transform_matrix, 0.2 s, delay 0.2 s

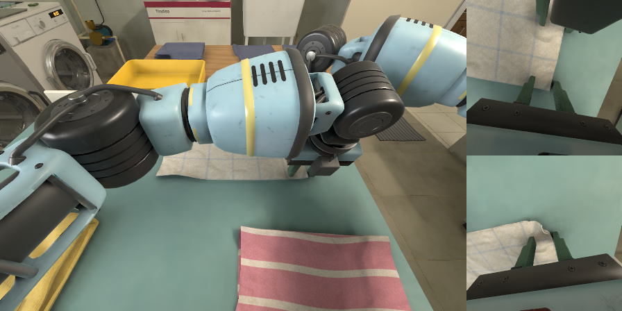R 602 -149 813, -3 4 -100, 0 -100 -4, 35. L 493 -152 815, 23 1 -97, 0 -100 -1, 37. Base. Head 0 48. Camera 239 0 1147, 67 0 -74, 0 -100 0
right matrix: 1.000 0.003 -0.031 0.602 0.004 -0.999 0.038 -0.149 -0.031 -0.038 -0.999 0.813; gripper: 0.035
left matrix: 0.973 -0.002 0.229 0.493 -0.006 -1.000 0.014 -0.152 0.229 -0.015 -0.973 0.815; gripper: 0.037
base: 0.000 0.000 0.000
head: 0.001 0.839

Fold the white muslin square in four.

right matrix: 0.999 -0.007 -0.037 0.602 -0.005 -0.999 0.036 -0.146 -0.037 -0.036 -0.999 0.810; gripper: 0.030
left matrix: 0.973 -0.002 0.230 0.493 -0.006 -1.000 0.015 -0.148 0.230 -0.016 -0.973 0.814; gripper: 0.032
